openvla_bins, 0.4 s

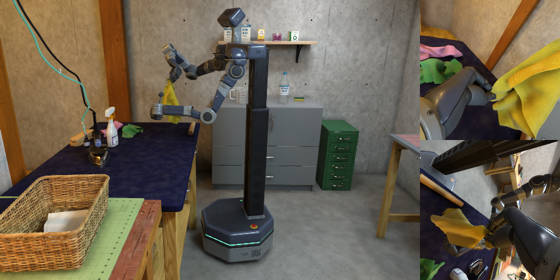R -247 -387 2141, -35 91 -23, 91 27 -31, 0, tips 15 39 125, 22 52 126, 4 50 125, -12 47 121, -27 48 110. L -313 -178 2167, 43 15 89, 88 14 -45, 0, tips 15 -40 126, 21 -51 126, 4 -50 126, -13 -47 122, -27 -49 109. Base. Camera 1511, 0 -95 -32

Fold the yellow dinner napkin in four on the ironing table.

123 131 134 116 127 124 0 128 128 128 128 128 128 128 128 128 128 128 128 128 128 128 128 125 82 94 104 140 0 128 128 128 128 128 128 128 128 128 128 128 128 128 128 128 128 128 128
